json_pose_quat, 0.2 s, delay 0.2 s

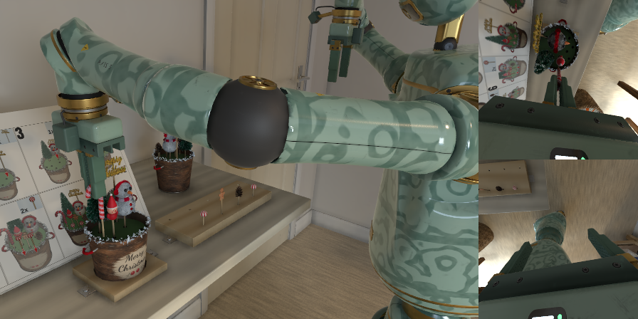R 279 -222 1171, 0 0 -100, -17 -99 0, 110. L 606 324 1027, -2 -5 -100, -94 33 0, 7. Camera 240 799 1289, 25 -91 -34, -96 -29 5
{"right": {"position": [0.279, -0.222, 1.171], "rotation": [0.000, -0.996, 0.086, -0.001], "gripper": 0.110}, "left": {"position": [0.606, 0.324, 1.027], "rotation": [0.021, 0.577, -0.816, 0.016], "gripper": 0.007}}

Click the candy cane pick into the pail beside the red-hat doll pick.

{"left": {"position": [0.606, 0.323, 1.020], "rotation": [0.019, 0.577, -0.816, 0.012], "gripper": 0.000}}
